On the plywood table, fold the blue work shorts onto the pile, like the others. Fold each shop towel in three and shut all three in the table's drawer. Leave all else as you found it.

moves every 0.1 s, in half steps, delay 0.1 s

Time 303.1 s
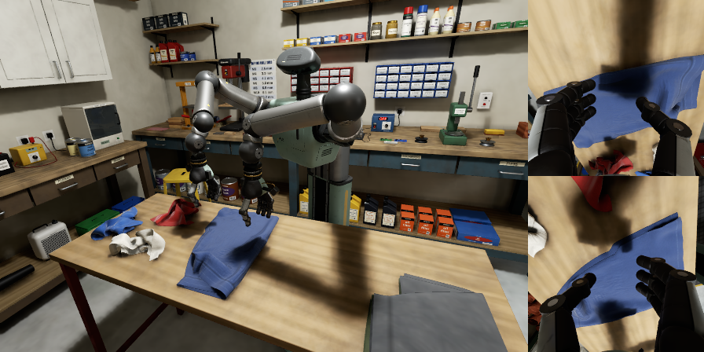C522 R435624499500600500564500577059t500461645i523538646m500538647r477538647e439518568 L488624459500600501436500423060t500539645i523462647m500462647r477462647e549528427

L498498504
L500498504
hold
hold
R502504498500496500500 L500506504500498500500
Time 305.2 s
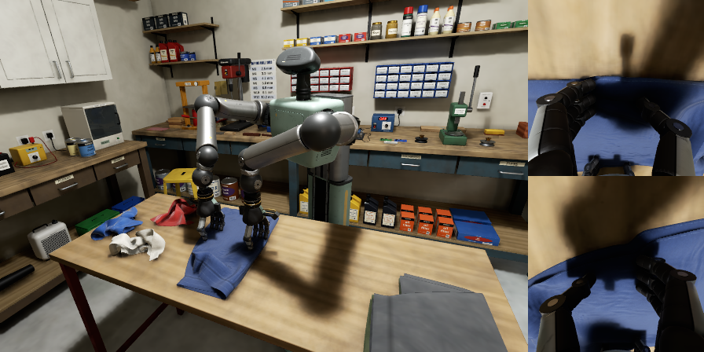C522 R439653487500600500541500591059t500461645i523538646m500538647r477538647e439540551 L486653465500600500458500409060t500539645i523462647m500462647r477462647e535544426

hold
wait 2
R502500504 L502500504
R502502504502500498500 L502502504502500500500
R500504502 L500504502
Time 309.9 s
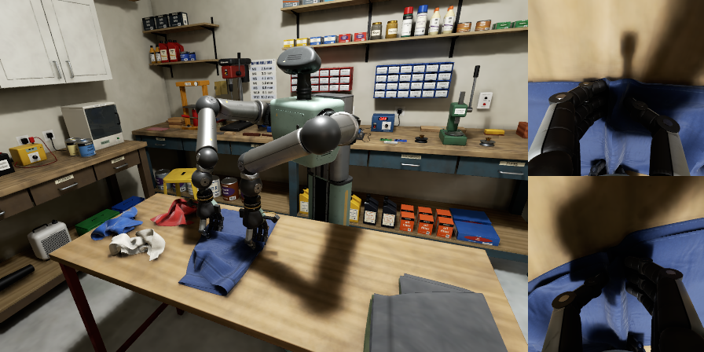C522 R439654487500600502541498591024t500480643i523522646m500522646r477521646e440542549 L486656465501600502458502409025t500520643i523478646m500477646r477478646e535547426

R502506502t500492501m500504500r500505500 L502504500t500509502i500496501m500496501r500496501
Rt500492501i500505500m500504500r500505500 Lt500508502m500496501r500496501
Rt500493501m500504500 Lt500508501i500499500m500496501r500496501
Rt500493502i500504501m500504501r500504501 Lt500507501r500496501
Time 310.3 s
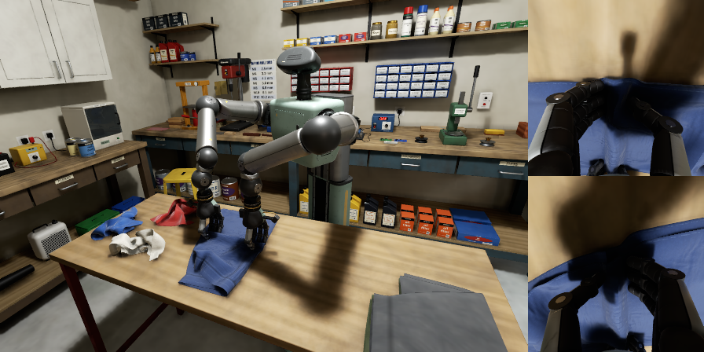C522 R439654487500600502541498591033t500474644i523525646m500525646r477525646e440542549 L486655465500600502458502409033t500525645i523474647m500475646r477475646e535546426

R502504502t500498501i500501501m500501501r500501501 Lt500500501i500501500m500499500r500499500
Rt500506499i500497500m500497500r500497500 Lt500492499i500504500m500503500r500503500
Rt500513497i500493499m500493499r500493499 Lt500486497i500507499m500506499r500506499
R502506504t500517495i500491498m500491498r500491498 Lt500483494i500508498m500508498r500509498
Rt500515495i500491498m500491498r500492498 Lt500485495i500508498m500508498r500509498
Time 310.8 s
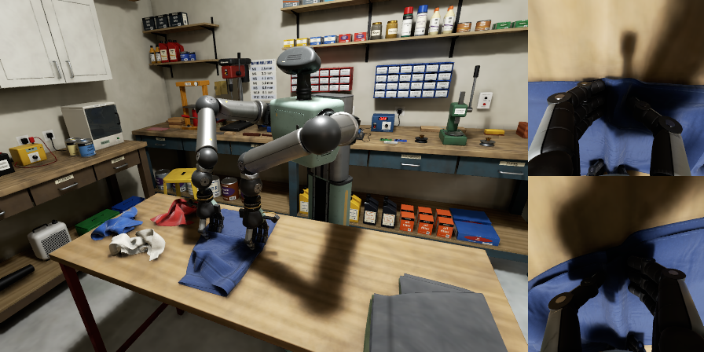C522 R439654487500600502541498591030t500477644i523524646m500524646r477524646e440541549 L485655465500600501458502409028t500522644i523477646m500476646r477476646e535546426

Ri500493499m500493499r500493499 Lt500491497m500506499
Rt500508498i500494499m500493499r500494499 Lt500493498i500506499m500505500r500506499
R502504500t500504500r500496500 L502504502t500496500r500504500
R502506502t500501501i500498500m500497500r500498500 Lt500499501i500502500m500502500r500502500
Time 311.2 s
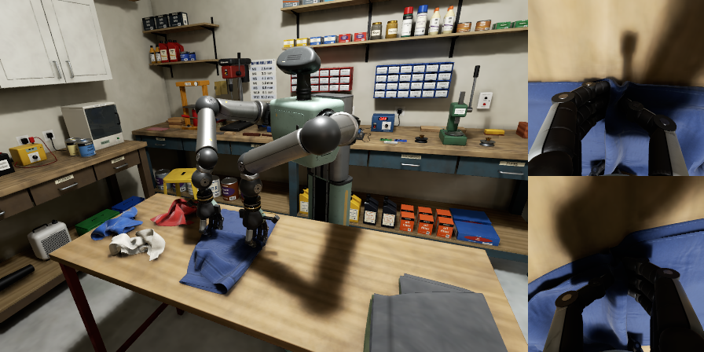C522 R439655487500600502541498591010t500489640i523516645m500517645r477516645e440542549 L486656465501600502458502409011t500512641i523483645m500483645r477483645e535547426

Rt500498502i500500501m500498501r500500501 Lt500502502i500500501m500500501r500500501
Rt500497502m500499501 L502506502t500503502
Rt500496502i500501501m500500501r500501501 Lt500503502m500499501
Lt500503502i500499501r500499501
R500506502t500495502i500502501m500501500r500502501 Lt500504502
Ri500503501 L502506502t500505502i500500501m500500501r500500501
Rt500500501i500500501m500499500r500500501 Lt500499501i500501500
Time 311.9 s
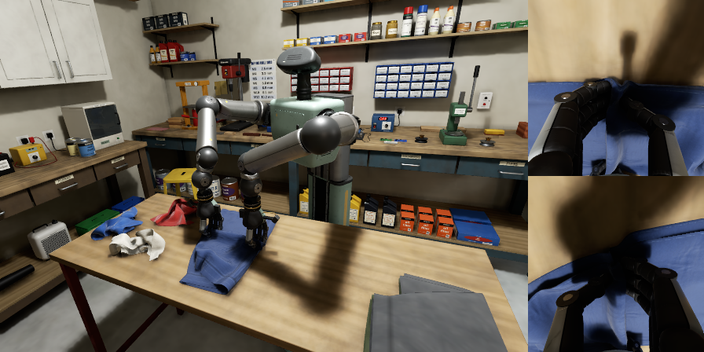C522 R439654487500600502541498591012t500486642i523515645m500516646r477515645e440542549 L486656465500600502458502409012t500514643i523484646m500484645r477484645e535547426

R502506502t500506498i500497499m500496499r500497499 L502504502t500494498i500503499m500502500r500502500
Rt500511496i500494498m500493498r500494498 Lt500491497i500505498m500504499r500504499
Rt500511496i500494498m500493498r500494498 L502506502t500488495i500507498m500506498r500506498
R502504502m500493498 Lt500489495i500507498m500506498r500506498
Rt500509497i500496499r500495499 Lt500490495i500507498m500506498r500506498
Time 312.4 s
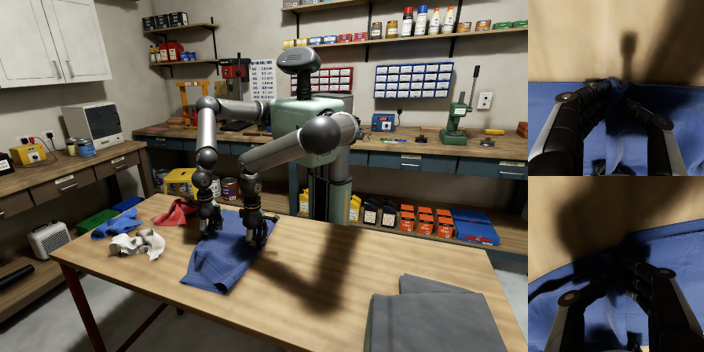C522 R439655487500600502541498591006t500490641i523512644m500514645r477513645e440542549 L485656465501600502458502409007t500510642i523486645m500486645r477486645e535547426

Ri500496499m500493499 Lt500491496
R502506502i500496499r500495499 Lr500504499
Rt500509496
Ri500495499m500492498r500495499 L502506502
Rt500510496
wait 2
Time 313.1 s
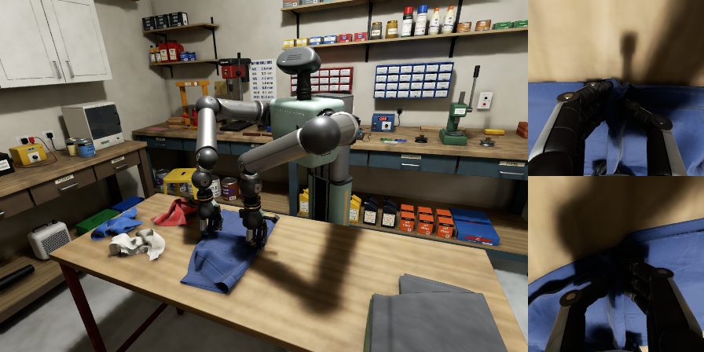C522 R439654487500600502541498591004t500491642i523510645m500513646r477510645e440542549 L485656465501600502458502409005t500508641i523488645m500486645r477489644e535547426

R502506504r500495498
Ri500495498m500491497
hold
Rt500511495
hold
R502502502 L502502502
R502498502 L502498502
R502490502 L502490504
R502482504i500496499 L504480504
R500472504i500496499r500495499 L504470504
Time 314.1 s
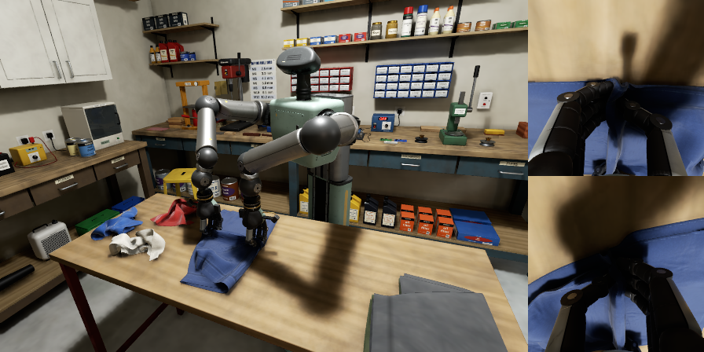C522 R439654486501600502541498591003t500492642i523509644m500513646r477509645e440541550 L485655465501600502458502409004t500507641i523488645m500486645r477490644e535546426

R500466504 L502464504i500505498m500506498
R502464504i500496499 L502464502t500492497r500503499
R500464504498502500500m500491497 L502464502498500500500
R500464502 L502462504m500507498
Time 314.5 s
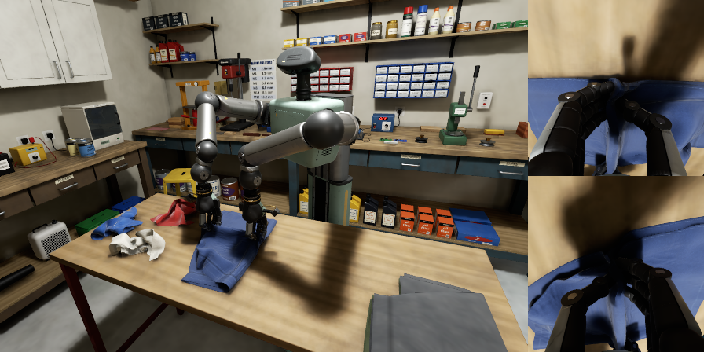C522 R439647487500600502541498591003t500492642i523508645m500513646r477508645e440537551 L486648465501600502459502409004t500507641i523489645m500486645r477490644e537543426

R500466504t500510495 L500462504t500491496r500504499
R500464502r500496498 L500464504i500505499
R500464502 L502464502m500508498e506476504
R500464502 L504464502
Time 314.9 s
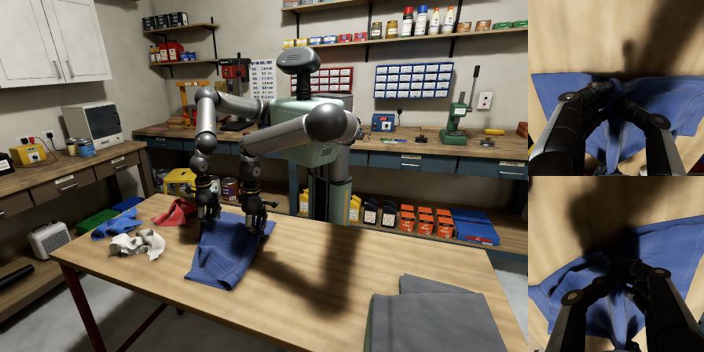C522 R439640487500600501541499591003t500492642i523508645m500513646r477508645e440532554 L486640466500600501459501409004t500507641i523489645m500485645r477490645e539538426

R500464504 L502464504498500500500t500491496i500505498
R500464504 L502462504m500509498r500504499
R500464504498500500500 L500462502i500505498
R500468504 L502464502t500490496i500506498m500509497r500505498
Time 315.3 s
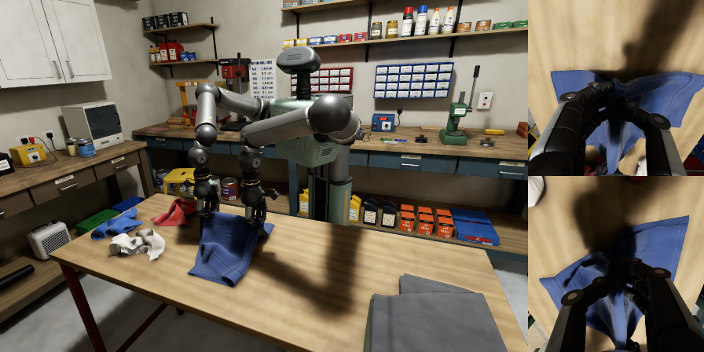C522 R439632487500600501542499591003t500492642i523508645m500513646r477508645e441528555 L486633466500600500458500409003t500507642i523490645m500486646r477490645e541533427

R500470504 L502468504
R500474502 L502474504e504482506
R500482502 L502482502t500489495i500506498m500510497r500505498e502480508
R500488504 L502488502e500484508
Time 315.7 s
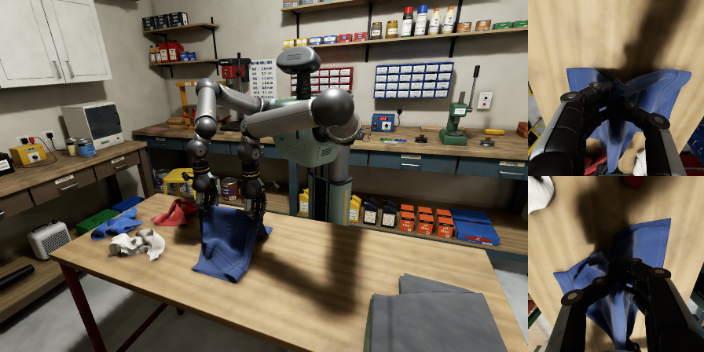C522 R439626487501600500541500591003t500492642i523508645m500513646r477508645e441524557 L486626466500600501459501409003t500507642i523491645m500486646r477490645e543530428

hold
Lr500506498
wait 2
Lt500488494
hold
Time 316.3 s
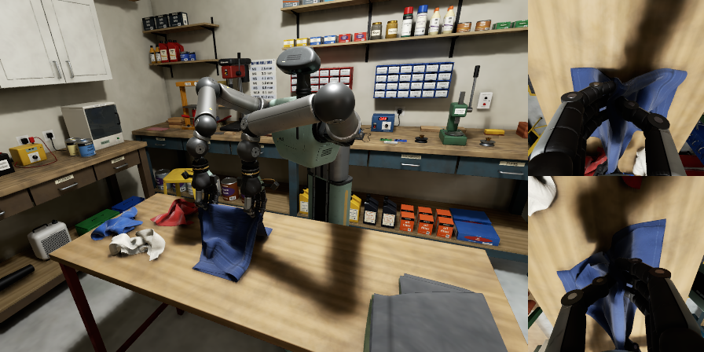C522 R439625487501600500541499591003t500492642i523508645m500513646r477508645e442524557 L486625466500600501459501409003t500507643i523491646m500486647r477491645e544528429

R502494504498500502500 L500492504498500500500
R502486502 L500486504496500502500i500506497
R502474502496500502500 L502474504494500502500e502480508
R502464504494500504500 L502464504494500502500e504462518
R502454504492500504500 L500454504492500504500e506454522
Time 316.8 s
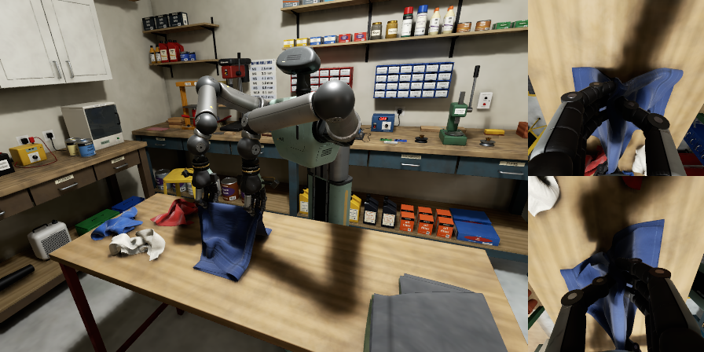C522 R439622487499600499541501591003t500492642i523508645m500513646r477508645e442522558 L486622466499600498459498409003t500507643i523491645m500486647r477491645e544525430

R504448504490500504500 L500446506490500504500i500506498e506458520
R504444504490500504500 L500444506490500504500e508458522
R504442504490500504500 L500444504490500504500e510450530
R504440502490500504500 L500442504490500504500e513448534
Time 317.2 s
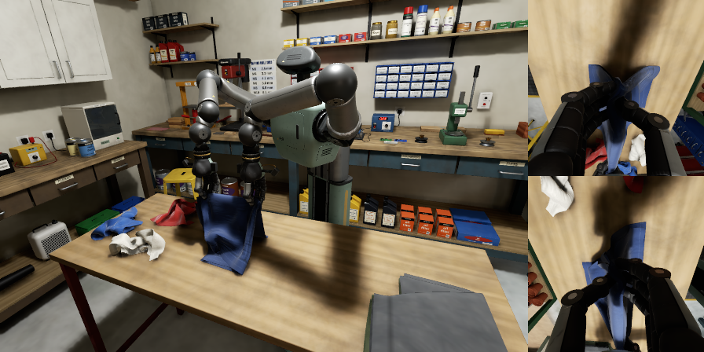C522 R440612487496600492541509591003t500493642i523508645m500513646r477508645e442516564 L485612466496600492459491409003t500507643i523492646m500486647r477491645e546516434

R502442504490502504500 L500440504490500504500e515452532
R500440504490502504500 L498440504490502504500e519448538
R500436502490502506500 L498438502490502504500e521450540
R500438504492502504500 L498436500490502504500
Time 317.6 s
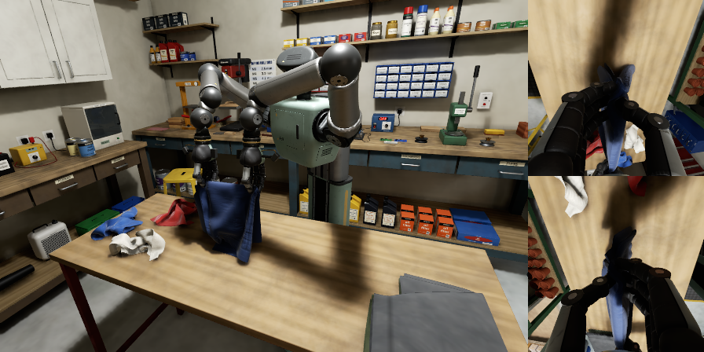C522 R440599487493599485542517589003t500493642i523508645m500513646r477507644e443510571 L485599466493599485459484411004t500507643i523492646m500486647r477491645e550504442

R500436502492502504500e514472524 L498436498490502504500m500511496
R498442502490502504500e514474524 L496442496490502504500
R496450502490502504500 L496450496490502504500
R494458502492506504500 L492456496492506504500
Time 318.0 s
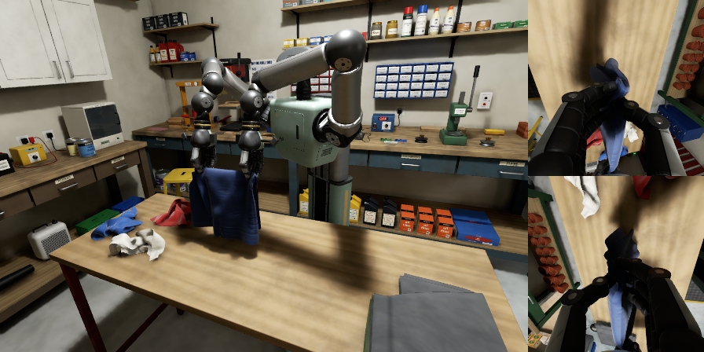C522 R440587486489597479542524587003t500493642i523508645m500513646r477507644e446504577 L484586465490597478458476413003t500507643i523492646m500486647r477491645e555497448

R492464500494510504500 L486464492492510504500
R486470498494514504500 L478470486494514504500
R480472496494516504500 L468472479494516504500
R474474496494516504500 L460476475494516504500
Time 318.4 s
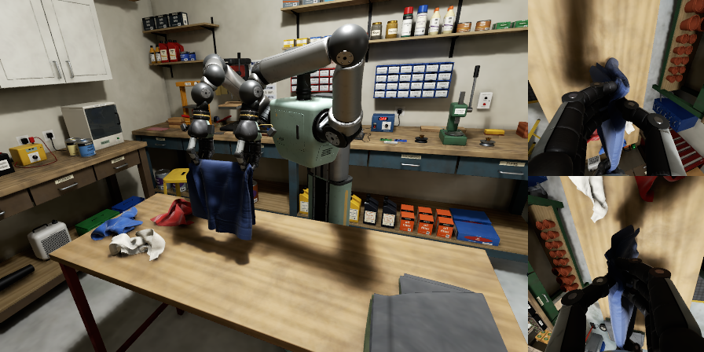C522 R437579486485595474547530583003t500493642i523508645m500513646r477507644e447501580 L481579463485595474453470417003t500507643i523492646m500486647r477491645e556495450

R470478496494516504500 L454478473494516504500e484496508
R468480499494516504500 L448480471494516504500e480496508
R468482497494516504500 L448482471494516504500e478500506
R468486495496516504500 L450486471494516504500
